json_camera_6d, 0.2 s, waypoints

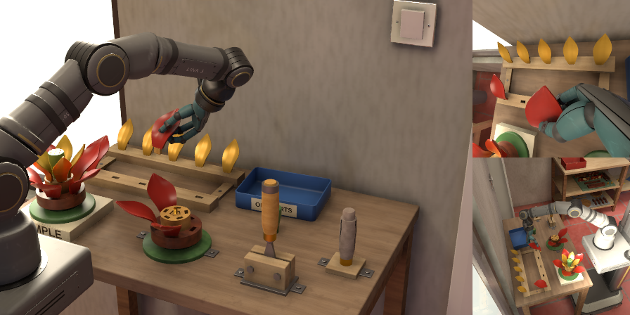R -150 -55 1583, -91 40 6, 28 53 80, 3, tips 13 33 104, 19 48 104, 3 49 103. Base. Camera 1592, -1 -90 -43
{"arm": {"position": [-0.150, -0.055, 1.583], "rotation": [-0.293, -0.746, 0.599, 0.284, 0.530, 0.799], "gripper": 0.003, "thumb": [0.013, 0.033, 0.104], "index": [0.019, 0.048, 0.104], "middle": [0.003, 0.049, 0.103]}, "base": [0.000, 0.000, 0.000]}

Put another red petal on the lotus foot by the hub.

{"arm": {"position": [-0.101, -0.021, 1.516], "rotation": [-0.232, -0.747, 0.623, 0.337, 0.539, 0.772], "gripper": 0.000, "thumb": [0.015, 0.041, 0.101], "index": [0.018, 0.044, 0.102], "middle": [0.003, 0.047, 0.102]}, "base": [0.000, 0.000, 0.000]}
